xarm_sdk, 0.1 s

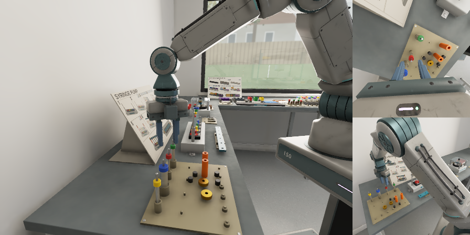R 622 -46 139, -1 0 -100, -99 -16 1, 36. Camera 679 421 338, -17 -95 -26, -98 18 -1
arm.set_servo_cartesian([621.7, -45.6, 138.9, 179.3, -0.1, -81.0])
arm.set_gripper_position(278)

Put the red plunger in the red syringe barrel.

arm.set_servo_cartesian([622.1, -43.4, 136.9, 179.7, 0.1, -80.3])
